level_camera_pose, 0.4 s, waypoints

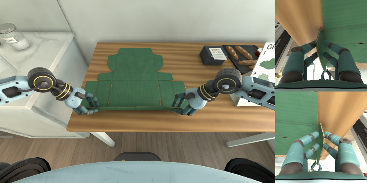R 189 466 221, -42 91 1, 10 5 -99, 9, tips 19 -13 131, 19 13 131, -19 12 131, -19 -12 131. L -208 466 223, 42 91 -1, 12 -5 99, 8, tips 18 12 131, 19 -12 131, -19 -13 131, -19 13 131. Base. Head 0 56. Camera 515, 0 83 56, 100 0 0
R547616305458591501510505401009t500500500i500500500m500500500r500500500 L448616306542591499512495599008t500500500i500500500m500500500r500500500 B500500500 E500500

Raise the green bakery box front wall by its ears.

R544616311462593500557523421009 L448616311538592499557477579008
